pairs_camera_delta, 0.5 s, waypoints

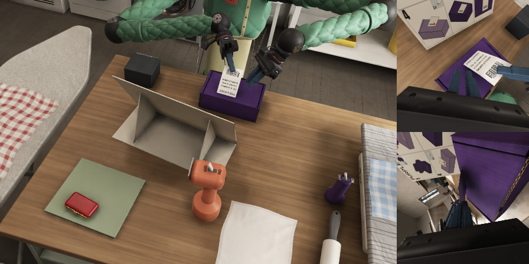R 133 -247 1452, 22 94 -25, 5 24 97, 0. L 195 -188 1392, -62 63 46, -31 -74 60, 14. Base. Camera 1060, 9 -65 -75

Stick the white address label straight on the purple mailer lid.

R: position x=-2 y=+16 z=+43 rotation rx=-0.1 ry=+0.1 rz=+0.0 | L: position x=-75 y=+13 z=+36 rotation rx=+0.0 ry=+0.1 rz=-0.1 | base forward=+0 left=+0 turn_left=+0.0
